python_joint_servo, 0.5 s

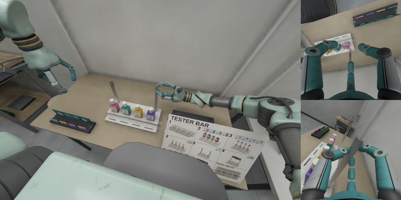R joints 79 22 -117 77 -126 -50 -39, 541 92 1073, 4 100 0, 100 -4 -2, 26, tips 0 -11 147, 22 15 147, -21 15 147. L joints 138 83 -112 114 -130 142 82, 334 462 1218, 0 0 -100, -26 97 0, 60, tips 0 28 147, 37 -22 147, -37 -21 147. Torso joints 483. Base. Head 15 50. Camera 101 22 1514, 62 17 -77, 26 -97 0
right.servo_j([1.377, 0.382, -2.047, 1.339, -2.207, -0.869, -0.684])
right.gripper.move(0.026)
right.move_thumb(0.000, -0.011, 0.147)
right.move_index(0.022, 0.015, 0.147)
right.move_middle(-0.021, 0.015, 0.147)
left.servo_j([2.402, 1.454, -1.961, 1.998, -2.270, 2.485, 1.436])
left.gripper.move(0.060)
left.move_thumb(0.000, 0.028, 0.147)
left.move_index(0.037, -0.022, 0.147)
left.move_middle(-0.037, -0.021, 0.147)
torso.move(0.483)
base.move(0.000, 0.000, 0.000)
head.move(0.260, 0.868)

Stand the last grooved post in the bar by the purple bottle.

right.servo_j([1.362, 0.376, -2.048, 1.320, -2.209, -0.882, -0.685])
right.gripper.move(0.012)
right.move_thumb(0.000, 0.011, 0.134)
right.move_index(0.018, -0.001, 0.143)
right.move_middle(-0.016, -0.001, 0.142)
left.gripper.move(0.061)
left.move_thumb(0.000, 0.029, 0.147)
left.move_middle(-0.038, -0.022, 0.147)
